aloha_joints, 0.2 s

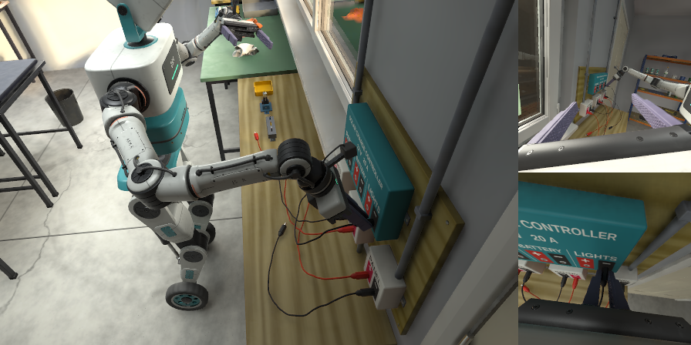R joints 81 65 -65 66 83 -67 -5, 640 -528 321, 60 4 -80, 6 -100 -1, 16. L joints 0 54 23 129 -56 58 -21, 392 177 458, 39 -92 -7, -87 -39 31, 128. Torso joints 388. Base. Camera 449 -1022 948, -5 73 -68, 100 0 -7
[0.007, 0.938, 0.395, 2.243, -0.982, 1.010, -0.365, 1.00, 1.412, 1.136, -1.133, 1.155, 1.444, -1.170, -0.080, 0.12, 0.388, 0.000, 0.000, 0.000]

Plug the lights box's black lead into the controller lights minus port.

[0.014, 0.941, 0.385, 2.238, -0.983, 1.008, -0.366, 1.00, 1.393, 1.151, -1.128, 1.181, 1.441, -1.127, -0.069, 0.00, 0.388, 0.000, 0.000, 0.001]
